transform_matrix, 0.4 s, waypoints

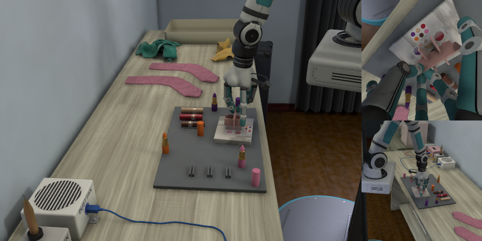R 370 211 866, 9 4 -100, 96 25 10, 1, tips 0 -6 145, 89 -29 145, 6 7 148, -6 8 148, -97 -31 142. Camera 0 1263 1435, 42 -77 -48, -89 -46 -3
matrix: -0.252 0.964 0.089 0.370 0.968 0.249 0.040 0.211 0.016 0.096 -0.995 0.866; gripper: 0.001; thumb: 0.000 -0.006 0.145; index: 0.089 -0.029 0.145; middle: 0.006 0.007 0.148; ring: -0.006 0.008 0.148; little: -0.097 -0.031 0.142

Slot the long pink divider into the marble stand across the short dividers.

matrix: -0.252 0.964 0.090 0.370 0.968 0.249 0.040 0.211 0.016 0.097 -0.995 0.856; gripper: 0.000; thumb: 0.000 0.009 0.135; middle: -0.005 -0.008 0.136; ring: 0.003 -0.003 0.141; little: -0.099 -0.032 0.140
